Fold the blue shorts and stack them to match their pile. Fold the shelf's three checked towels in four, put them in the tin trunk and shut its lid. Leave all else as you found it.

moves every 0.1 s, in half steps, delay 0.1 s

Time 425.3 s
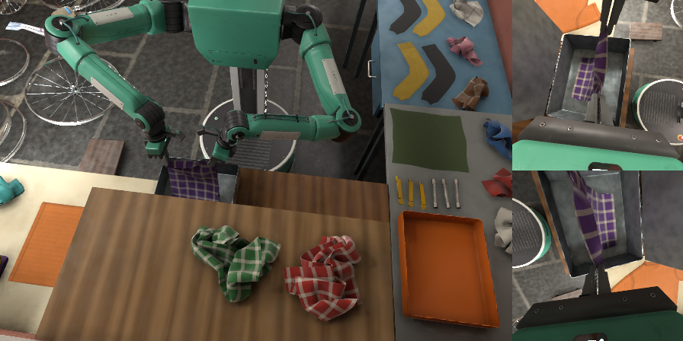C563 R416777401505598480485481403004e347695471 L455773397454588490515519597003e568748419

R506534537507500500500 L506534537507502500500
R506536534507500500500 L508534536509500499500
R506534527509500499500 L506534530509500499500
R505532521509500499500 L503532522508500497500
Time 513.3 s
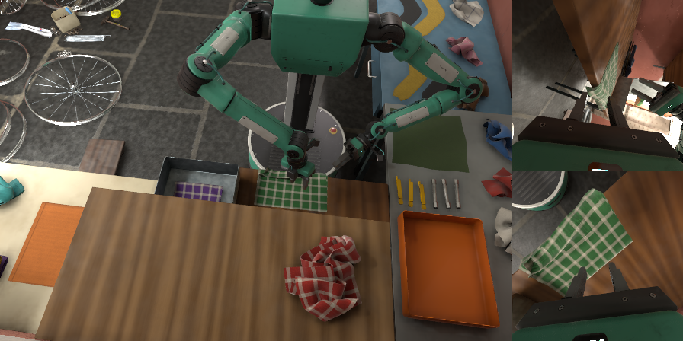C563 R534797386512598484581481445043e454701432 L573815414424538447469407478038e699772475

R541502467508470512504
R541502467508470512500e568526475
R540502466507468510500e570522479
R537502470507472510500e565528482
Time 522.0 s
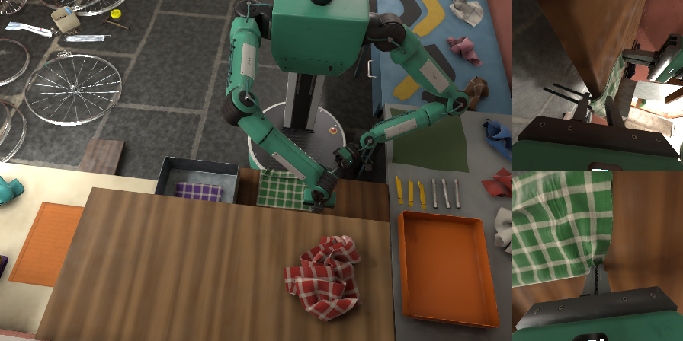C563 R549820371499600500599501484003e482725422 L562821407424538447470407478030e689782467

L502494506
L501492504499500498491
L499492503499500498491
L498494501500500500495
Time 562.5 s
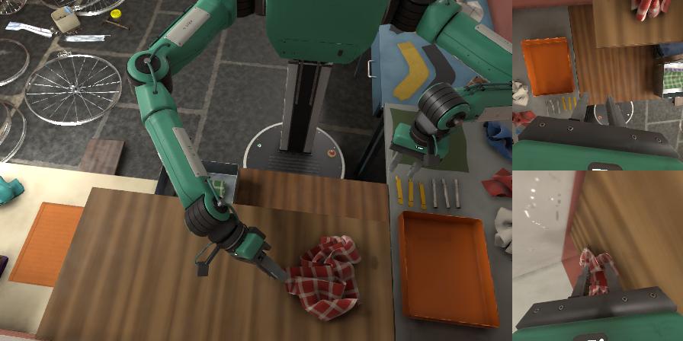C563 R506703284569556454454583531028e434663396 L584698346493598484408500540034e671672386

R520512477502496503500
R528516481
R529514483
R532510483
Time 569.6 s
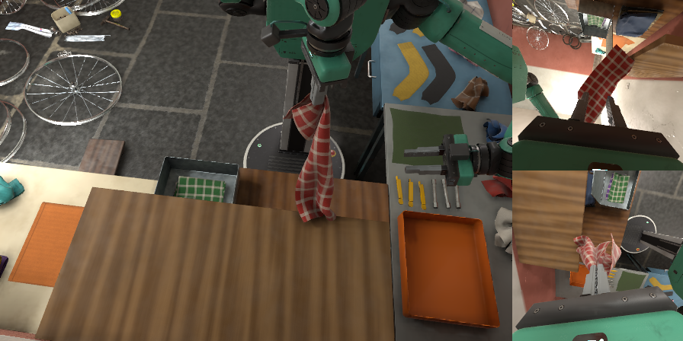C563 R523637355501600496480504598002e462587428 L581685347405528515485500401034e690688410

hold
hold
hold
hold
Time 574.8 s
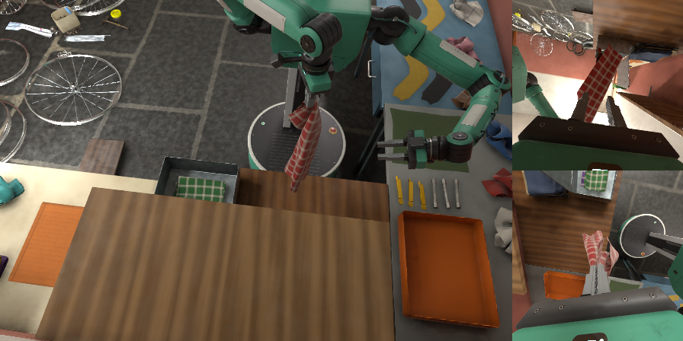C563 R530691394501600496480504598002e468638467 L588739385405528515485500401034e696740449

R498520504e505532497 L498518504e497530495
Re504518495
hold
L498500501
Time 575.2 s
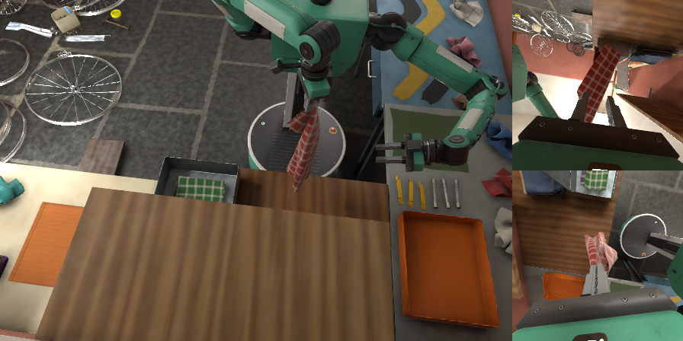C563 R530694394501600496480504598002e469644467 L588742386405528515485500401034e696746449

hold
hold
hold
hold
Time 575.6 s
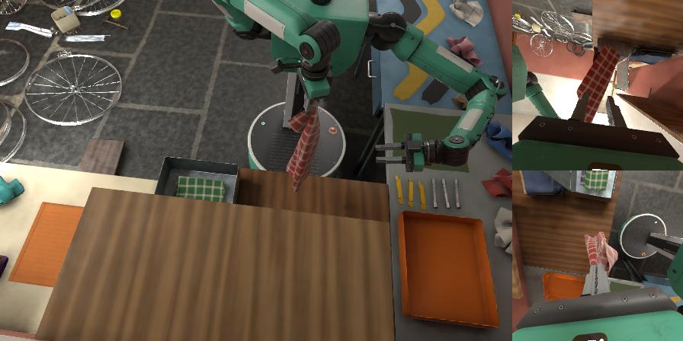C563 R530694394501600496480504598002e469644467 L588742385405528515485500401034e696746449

L498498504
hold
hold
hold
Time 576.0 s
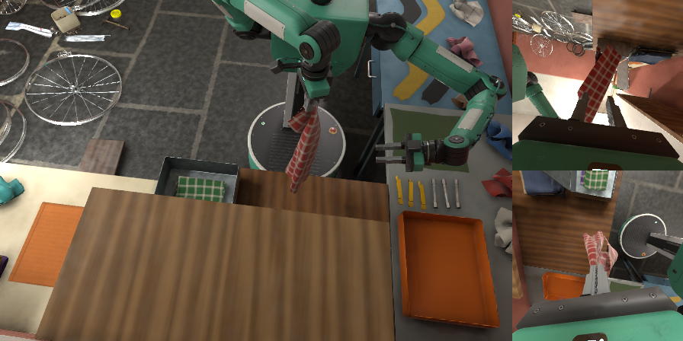C563 R530694394501600496480504598002e469644467 L588742386405528515485500401034e696746449

hold
hold
hold
hold
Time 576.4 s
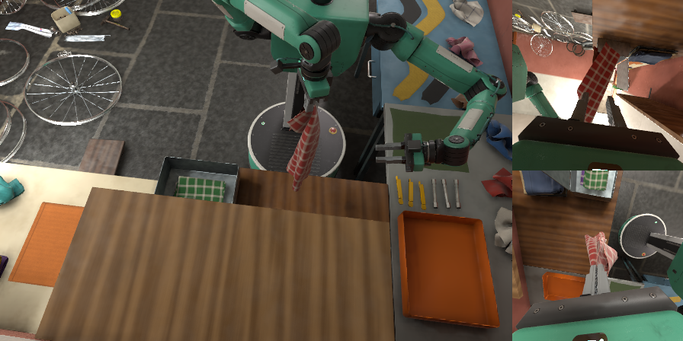C563 R530694394501600496480504598002e469644467 L588742386405528515485500401034e696746449

hold
hold
hold
hold
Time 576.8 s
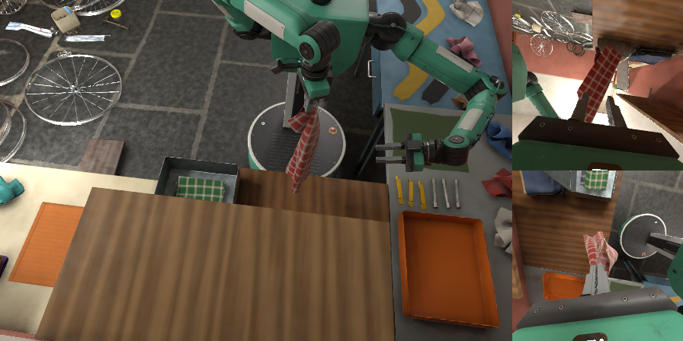C563 R530694394501600496480504598002e469644467 L588742386405528515485500401034e696746449

hold
hold
hold
hold
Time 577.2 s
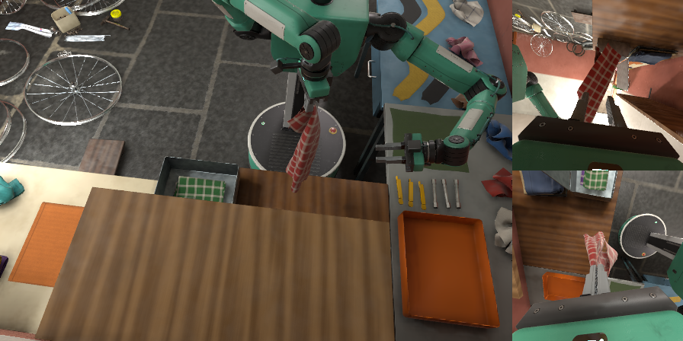C563 R530694394501600496480504598002e469644467 L588742386405528515485500401034e696746449

hold
hold
hold
R498502504500490500500 L495498503
R498504504500478500500 L492496503
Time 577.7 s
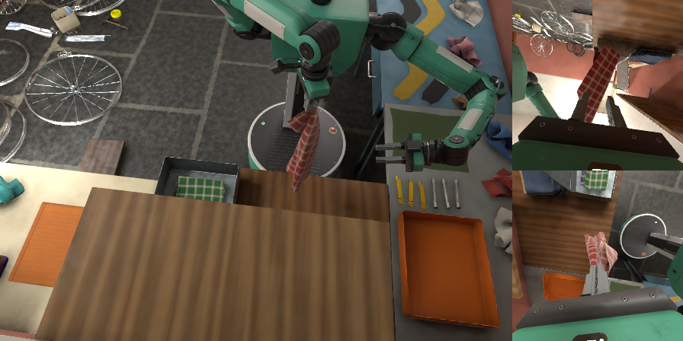C563 R530694394501600496480504598002e469644467 L588742386405528515485500401034e696746449

R495508503501464502500 L488494503499500503500
R495508503501454502500 L483492504
R497510502503448501500 L483492504501500502500
R495510503503448501500 L483492504501500502500
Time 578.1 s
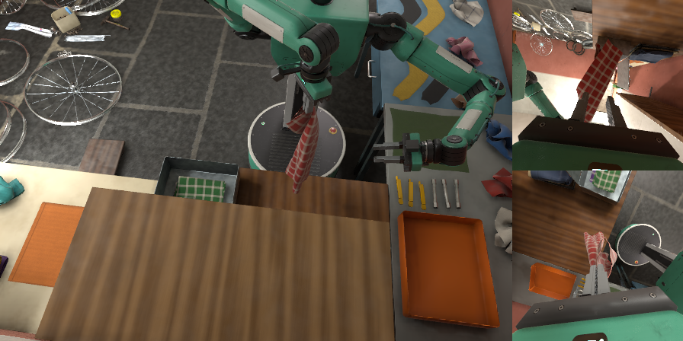C563 R529696394501600497457503590002e466647464 L586741386405527515485500401034e695747448

R495510503501450502500 L483492504499498503500
R496510505501448502500 L485492506499498503500
R495508503501448502500 L485492506
R495510503501450502500e495516482 L483492504499500503500
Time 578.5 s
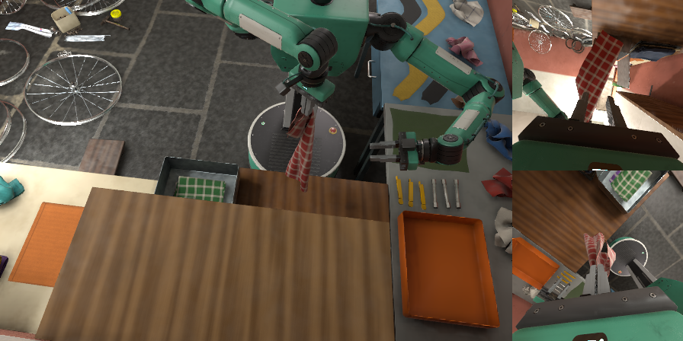C563 R529699394501600499426501567002e463651460 L583740386404525514486500401034e694747447

R497510502501450502500 L483492504
R497510502501448502500 L485492503499500503500
R497510502500448500500 L485492503502500503500
R495510503500448500500 L483492504
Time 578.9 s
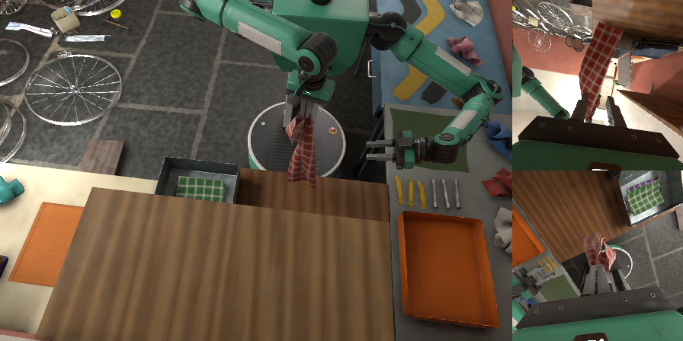C563 R528701394500600500406500535002e461655457 L579739387404523514486499401034e693748446

R496510505500448500500 L483492504499500503500
R498510504500450500500 L483492504
R497510502499450498500 L485492506499498503500
R497510502499448498500e494518487 L485492506
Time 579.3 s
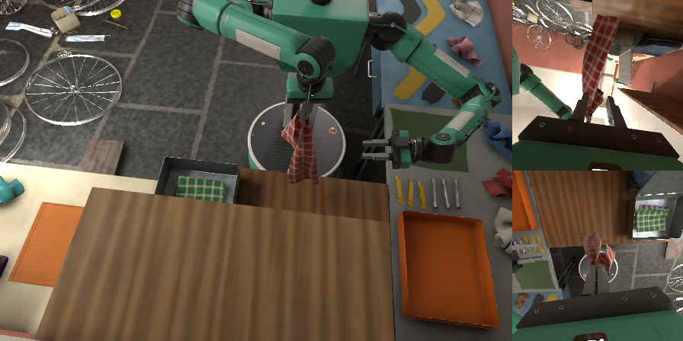C563 R528704394500600500400500497002e458659454 L576738387403521514486500401034e692749444

R495510503500448500500 L483492504501500502500
R498508504500448500500 L483492504499500503500
R498510504500448500500 L485492503499500503500
R497512502500450500500 L483492504499500503497
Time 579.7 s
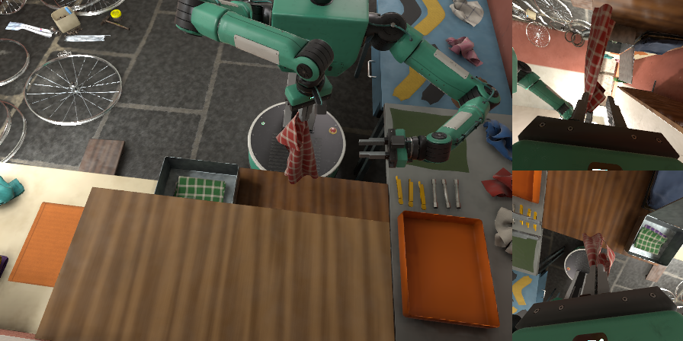C563 R528706394500600500409500460002e456663452 L573736387403519513486500401034e691749443

R497510502500450500500 L483492504
R495510503500448500500 L483492504501498502500
R496510505500448500500 L483492504502498503500
R498510504500448500500e495516489 L485492506501500504500
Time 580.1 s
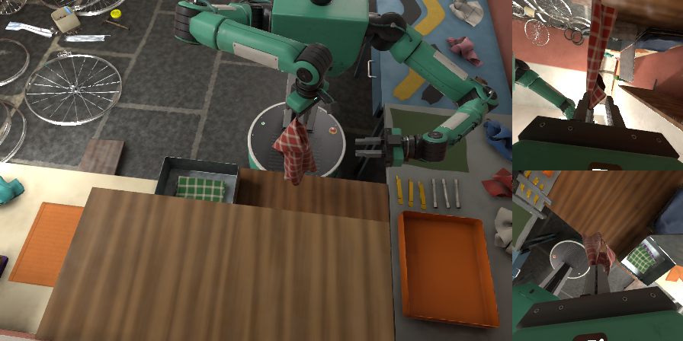C563 R527708394500600500430500428002e454667449 L570735387402518513487500401031e689750441

R498510504500448500500 L485492503
R497510502499450498500 L485492503
R497510502499448498500 L483492504499500503500
R497510502500448500500 L482492505
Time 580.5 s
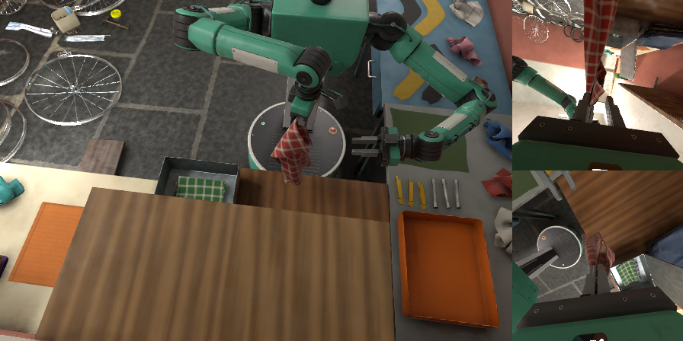C563 R527711394500600500462500408002e452671447 L567734388402516513487500401031e688750440

R498510504498448501500 L485492506499498503500
R498510504498448501500 L486492505
R495508503500450500500 L485492506501500502500
R495508503500450500500 L483492504499500503500
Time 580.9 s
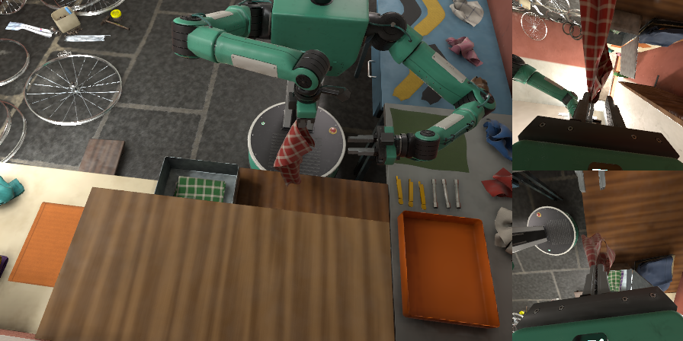C563 R527714394500600500500500400002e451675444 L564733388402514512488500401031e687751439

R497510502500448500500e499516491 L482492502499500503500e490498490
R498510504500448500500 L483492504499500503500
R498510504500454500500 L486492505
R497508502500462500500 L488494503501500502500
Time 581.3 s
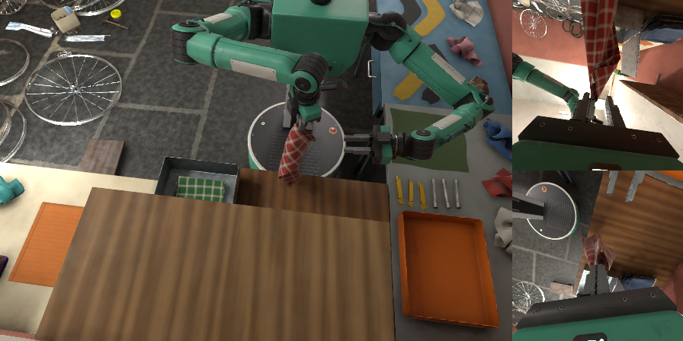C563 R527716394500600500537500407002e450679442 L561731389401512512488499401031e685751437

R497504502500470500500 L489494502
R498502504500478500500 L492496503
hold
R499500503500496500500
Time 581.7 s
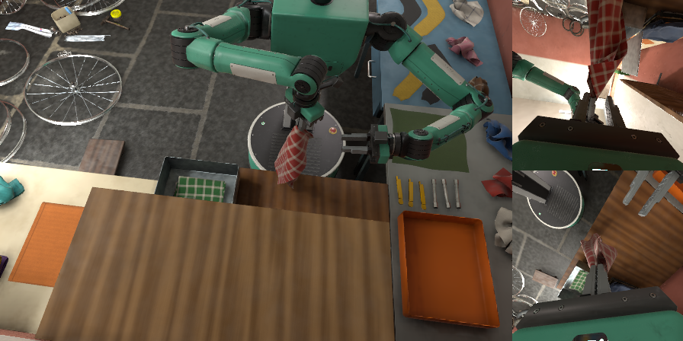C563 R527717394500600500558500418002e449682441 L559730389401511512488500401031e684751436

hold
hold
hold
hold
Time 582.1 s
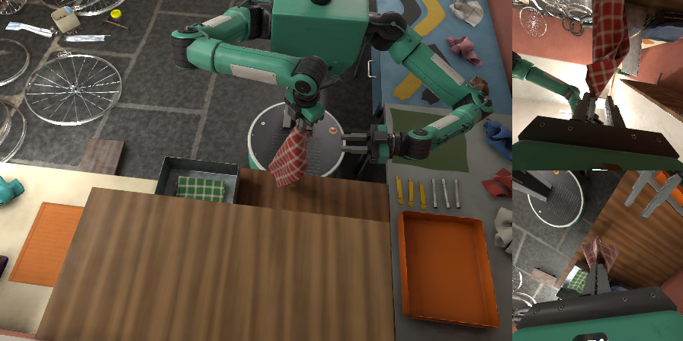C563 R527718394500600500559500419002e449682441 L559730389401511512488500401031e684751436

hold
hold
hold
hold
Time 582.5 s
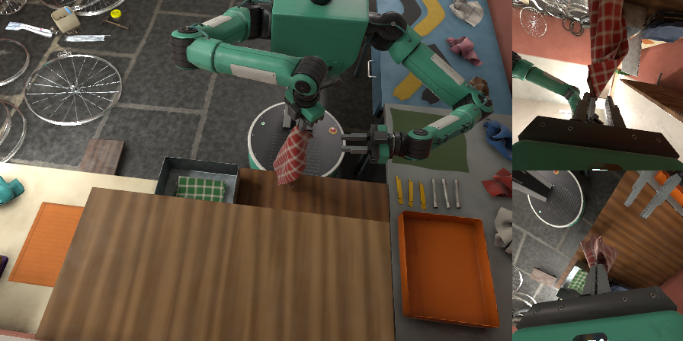C563 R527718394500600500559500419002e449682441 L559730389401511512488500401031e684751436

hold
hold
hold
hold
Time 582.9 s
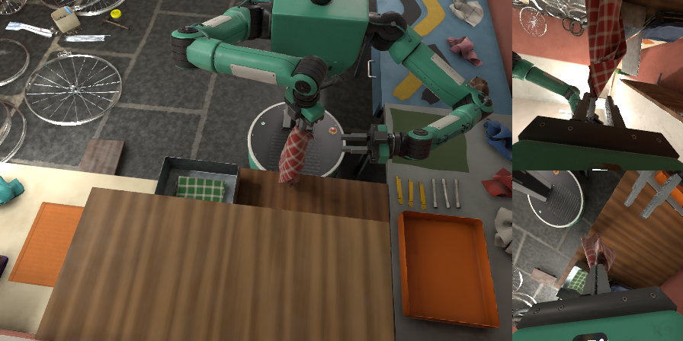C563 R527718394500600500559500419002e449682441 L559730389401511512488500401031e684751436

hold
hold
hold
hold
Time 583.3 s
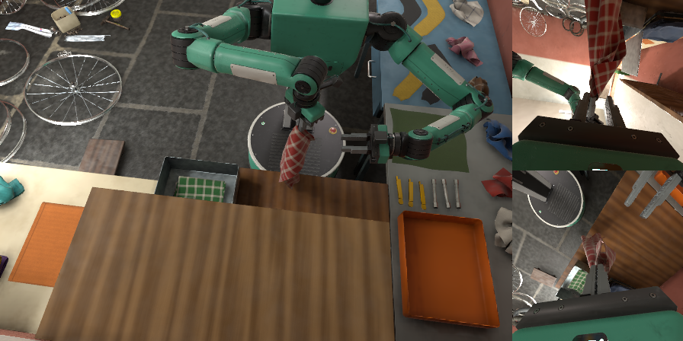C563 R527718394500600500559500419002e449682441 L559730389401511512488500401031e684751436

hold
hold
hold
hold
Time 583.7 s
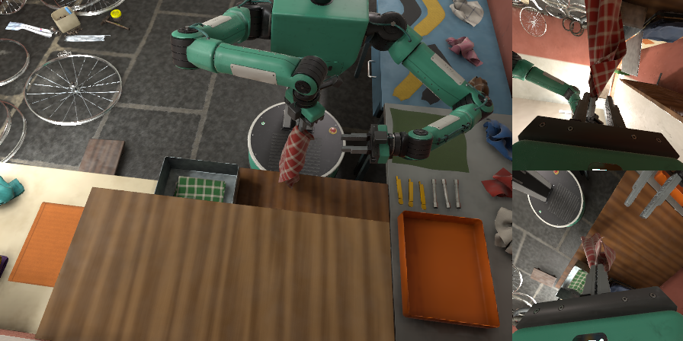C563 R527718394500600500559500419002e449682441 L559730389401511512488500401031e684751436

hold
hold
hold
hold
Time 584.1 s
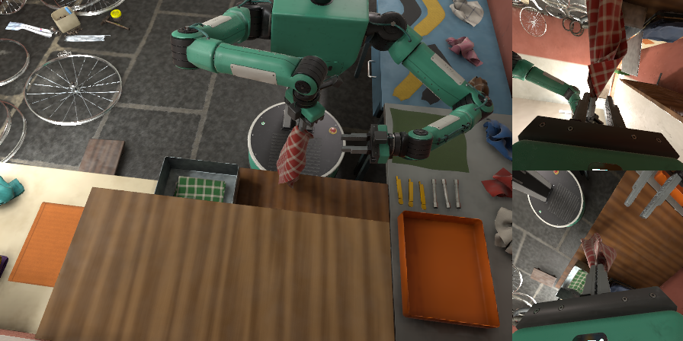C563 R527718394500600500559500419002e449682441 L559730389401511512488500401031e684751436

hold
hold
hold
hold
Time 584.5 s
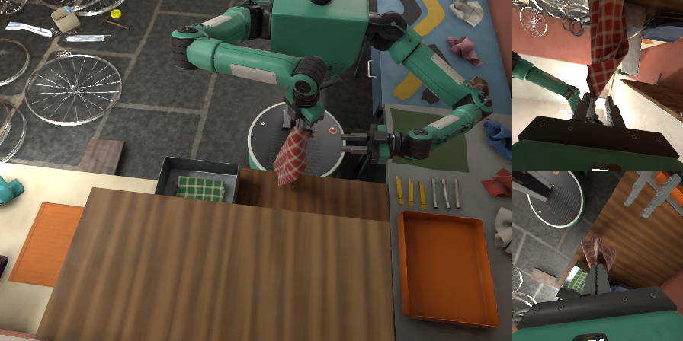C563 R527718394500600500559500419002e449682441 L559730389401511512488500401031e684751436

hold
hold
L491502508499496503500
L486506515499494503496
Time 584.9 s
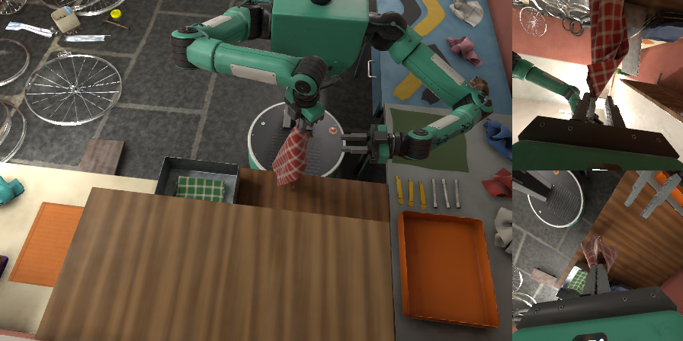C563 R527718394500600500559500419002e449682441 L559730389401511512488500401031e684751436

L479510522499492503500
L474512525501490504500
L470514527501488504500
L470514527499490503497
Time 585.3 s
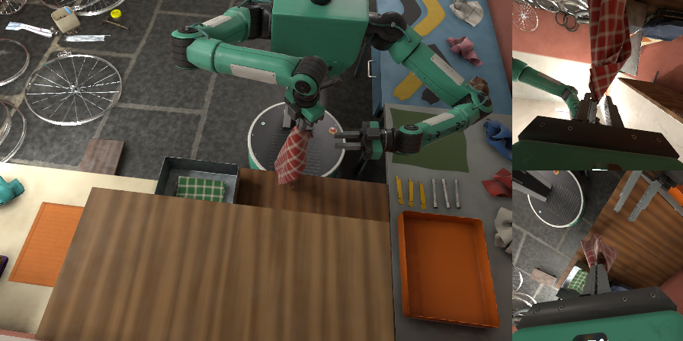C563 R527718394500600500559500419002e449682441 L554733393400507505495500400027e685753437

L469514526499490503500
L468512524499490503500
L464510518
L459508514
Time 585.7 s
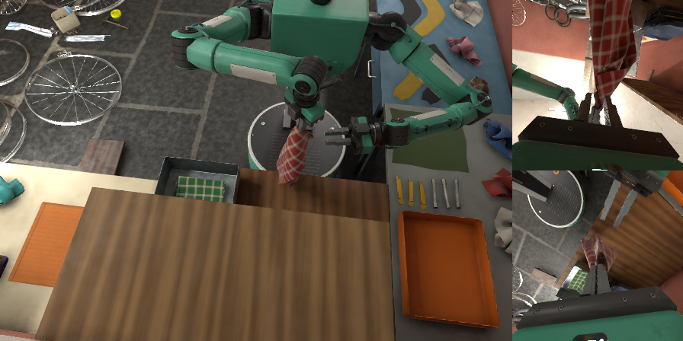C563 R527718394500600500559500419002e449682441 L548736398400505498502500400024e685753438

R497498502 L455504509
L456502506
L461500503500500500500
L466500504
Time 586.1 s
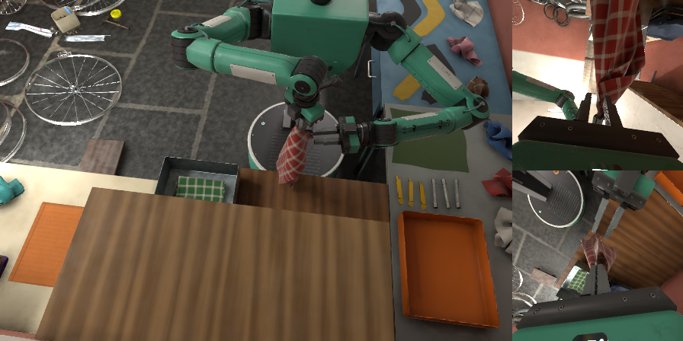C563 R526718394500600500559500419002e449682441 L539738399400505498502500400024e680752432

L473500504
L482498502
L489498502
hold
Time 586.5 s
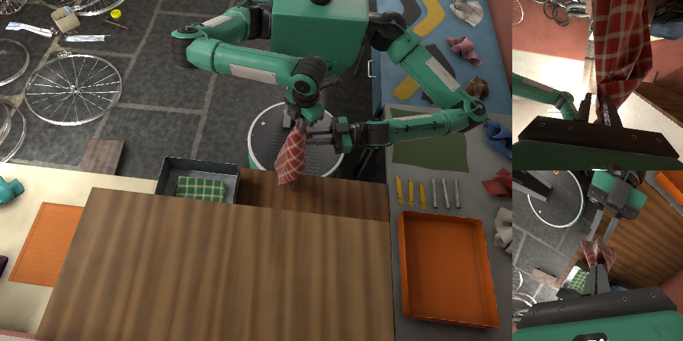C563 R526718394500600500559500419002e449682441 L534738399400505498502500400024e676750428

hold
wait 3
L499498503500500500487
hold
hold
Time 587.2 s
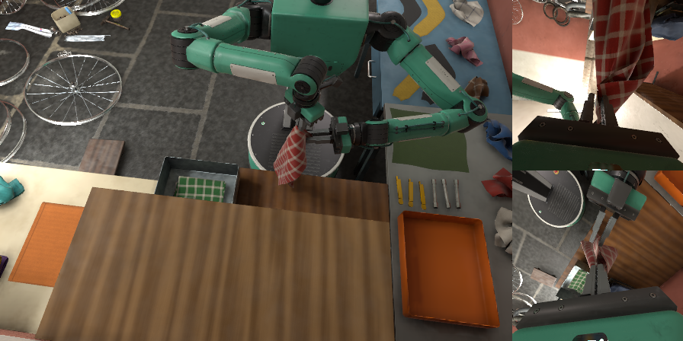C563 R526718394500600500559500419002e449682441 L534738399400505498502500400011e676750428

hold
L498498501500500500495
L498498501500500500495
L498498504500500500495
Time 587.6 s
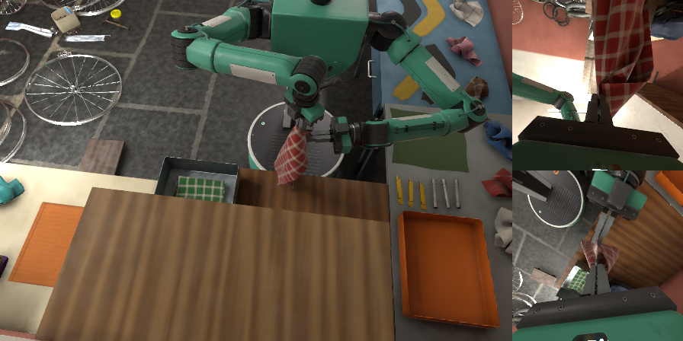C563 R526718394500600500559500419002e449682441 L534738399400505498502500400002e676750428

L498498504
hold
hold
hold
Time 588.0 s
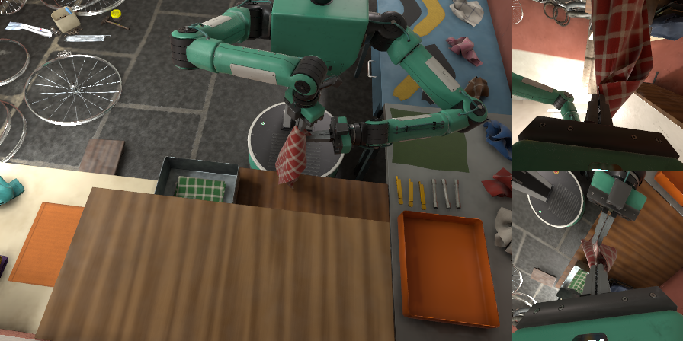C563 R526718394500600500559500419002e449682441 L534738399400505498502500400002e676750428

hold
hold
hold
hold
hold
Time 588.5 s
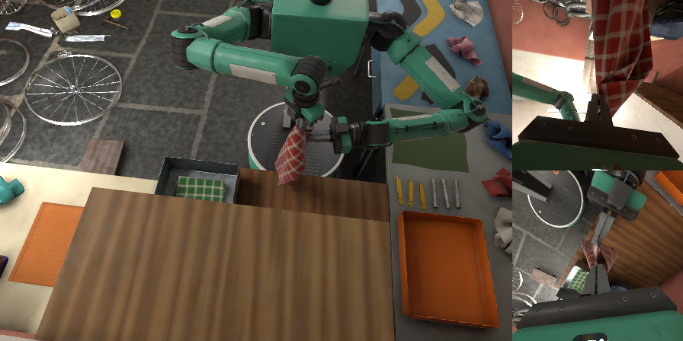C563 R526718394500600500559500419002e449682441 L534738399400505498502500400002e676750428

hold
hold
hold
hold
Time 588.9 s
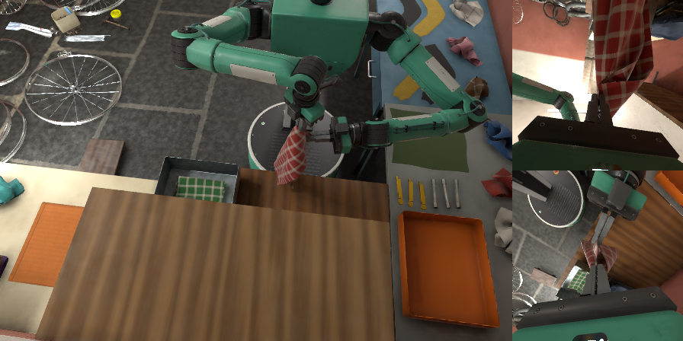C563 R526718394500600500559500419002e449682441 L534738399400505498502500400002e676750428

hold
R499486503 L499484503499500498500
R501470502 L501470502501500497500
R501454502 L503454501501502494500
R501444502e517462515 L504442499500502493500e501448487
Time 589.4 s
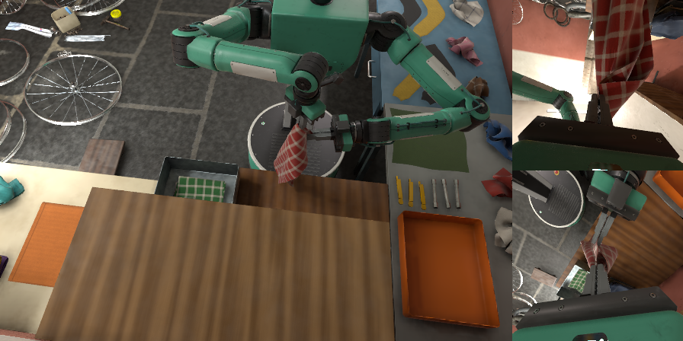C563 R527714394500600500559500419002e450681441 L534734399400507498502500400002e676747427

R501438502e520448523 L504434499500502493500e500442486
R501436502e523454520 L504434502500502493500
R501438502e526454521 L504436499500502493500
R500440500e526458521 L504438499500502493500
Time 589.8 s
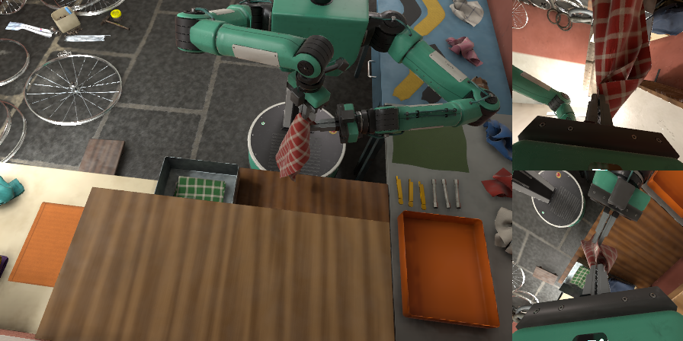C563 R527701394500600500559500419002e454671445 L535721398401512500500500400002e676736425

R500444500e525468515 L503442501498502494500
R501452502e523474513 L503450501499502496500
R501464502e521476513 L501462502499502496500
R499474503500500500510e517480510 L501474502
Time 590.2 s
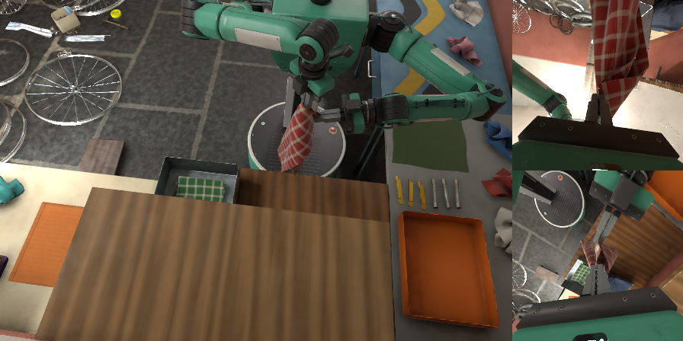C563 R528690393500600500559500419002e459663449 L537709397401516501499500400002e675727424

R497482502 L499482503501500497500
R494486502497500499506 L499488503499500496500
R494486502 L501492502500500493500
R491482504500500500500 L503492501499500491500
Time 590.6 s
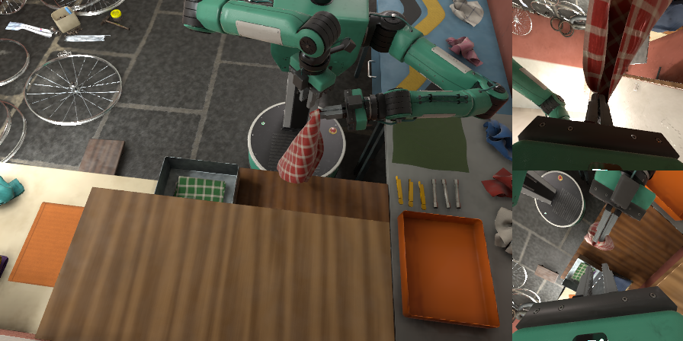C563 R527686393500600500559500419018e461660451 L537706397402519501499500400002e675724423

R485486503502506499500 L502492499500502490500
R476490504504514495500 L500492500499502488500
R463490503503522491500 L500494500499504484500
R453488505505528489503 L503492501500504478500
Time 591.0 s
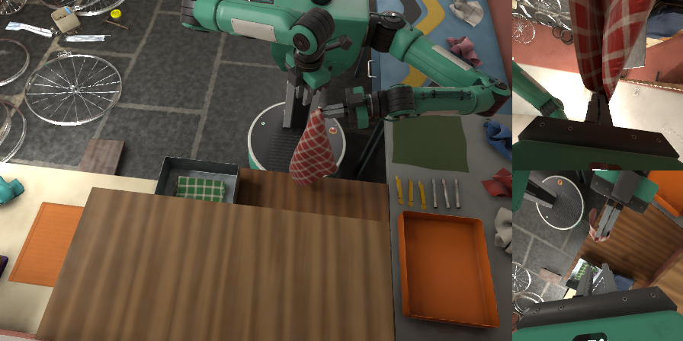C563 R524684393503600502553500415018e460660452 L538705397404527502498500400002e674720423

R450486508505530489500 L504490499500504476500
R452488508507530488500 L504488499499504477500
R456498506504528485500 L504490499498504475500
R460512505505524482503e448518516 L503492498498504475500
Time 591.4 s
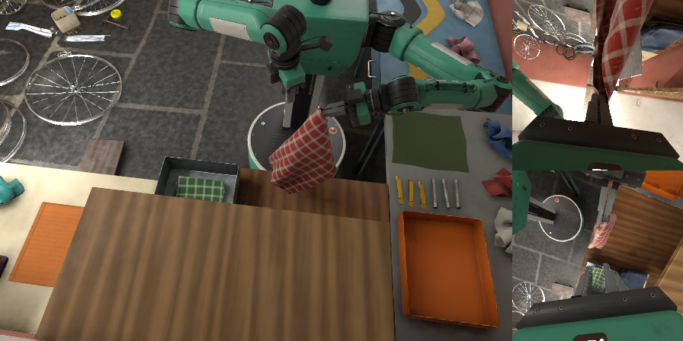C563 R514682394512599504533500406021e451661456 L539703396410543505494500400002e671713421

R461528507506520477500 L499494496498504472500
R465538509505518472500 L498494497497504471500
R467546508504516471500 L498492497497504471500
R468546507504516471500 L498492497497502471500
